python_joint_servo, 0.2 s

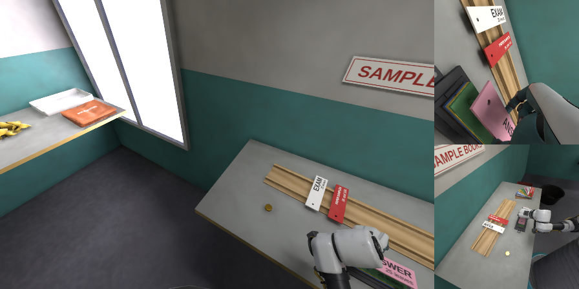R joints -10 15 123 -30 -89 13, 320 -411 75, -22 -52 -83, 91 -42 1, 29, tips 15 16 124, 16 75 125, 6 45 63, -10 43 56, -22 42 51. Torso joints 409. Base. Camera 78 8 662, 76 11 -64, 14 -99 0
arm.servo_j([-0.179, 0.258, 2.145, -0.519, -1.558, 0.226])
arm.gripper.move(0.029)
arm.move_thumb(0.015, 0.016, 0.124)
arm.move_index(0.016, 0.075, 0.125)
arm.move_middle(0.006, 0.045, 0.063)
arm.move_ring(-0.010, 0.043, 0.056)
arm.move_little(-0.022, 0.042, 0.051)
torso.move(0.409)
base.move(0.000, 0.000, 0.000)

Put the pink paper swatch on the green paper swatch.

arm.servo_j([-0.186, 0.251, 2.137, -0.527, -1.544, 0.231])
arm.gripper.move(0.014)
arm.move_thumb(0.016, 0.035, 0.121)
arm.move_index(0.017, 0.058, 0.121)
arm.move_ring(-0.010, 0.044, 0.055)
arm.move_little(-0.021, 0.042, 0.051)
